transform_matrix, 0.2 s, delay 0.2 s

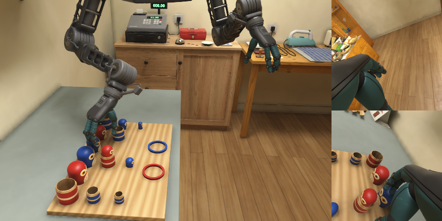R 376 -432 914, 0 1 -100, 22 -98 -1, 61, tips 15 9 124, 24 85 126, 6 84 126, -10 41 62. L 490 146 1104, 0 0 -100, -100 0 0, 96, tips 15 12 123, 21 -106 124, 4 -106 125, -13 -107 122. Base. Camera 1117 -647 1405, -75 47 -47, 52 85 1
right matrix: 0.975 0.222 -0.005 0.376 0.222 -0.975 0.006 -0.432 -0.003 -0.007 -1.000 0.914; gripper: 0.061; thumb: 0.015 0.009 0.124; index: 0.024 0.085 0.126; middle: 0.006 0.084 0.126; ring: -0.010 0.041 0.062
left matrix: 0.000 -1.000 0.000 0.490 -1.000 0.000 -0.001 0.146 0.001 0.000 -1.000 1.104; gripper: 0.096; thumb: 0.015 0.012 0.123; index: 0.021 -0.106 0.124; middle: 0.004 -0.106 0.125; ring: -0.013 -0.107 0.122
base: 0.000 0.000 0.000

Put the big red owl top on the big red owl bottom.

right matrix: 0.975 0.220 -0.007 0.282 0.220 -0.975 0.006 -0.416 -0.005 -0.007 -1.000 0.908; index: 0.024 0.086 0.126; middle: 0.006 0.085 0.126; ring: -0.010 0.041 0.065
left matrix: 0.000 -1.000 0.000 0.490 -1.000 0.000 0.000 0.146 0.000 0.000 -1.000 1.104
